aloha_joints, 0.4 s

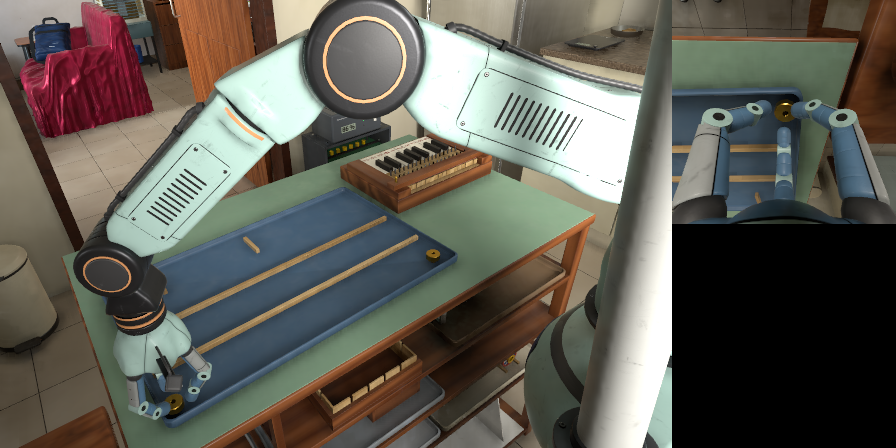R joints -54 56 73 -6 48 -2, 346 509 855, 0 0 -100, 50 87 0, 30, tips 0 -25 146, 17 8 144, -21 12 146. Torso joints 305. Base. Camera -159 542 1415, 70 -46 -55, -57 -82 -5
[-0.951, 0.982, 1.267, -0.113, 0.837, -0.028, 0.21, 0.000, -0.025, 0.146, 0.017, 0.008, 0.144, -0.021, 0.012, 0.146, 0.305, 0.000, 0.000, 0.000]

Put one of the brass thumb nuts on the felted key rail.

[-0.922, 0.959, 1.320, -0.113, 0.806, -0.054, 0.24, 0.000, -0.025, 0.146, 0.022, 0.013, 0.147, -0.021, 0.012, 0.146, 0.305, 0.000, 0.000, 0.000]
